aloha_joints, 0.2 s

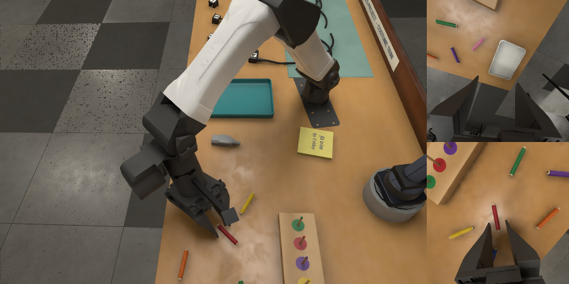R joints 34 37 85 57 68 86, 346 20 18, -21 31 -93, 79 61 3, 30. L joints 1 22 77 79 91 1, 396 297 129, 5 2 -100, -1 100 2, 75. Camera 356 232 593, -2 -59 -81, -99 11 -5
[0.013, 0.378, 1.335, 1.379, 1.588, 0.024, 1.00, 0.595, 0.651, 1.489, 0.998, 1.187, 1.499, 0.40]

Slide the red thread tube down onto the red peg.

[0.013, 0.378, 1.335, 1.379, 1.588, 0.024, 1.00, 0.593, 0.656, 1.491, 0.996, 1.187, 1.496, 0.40]
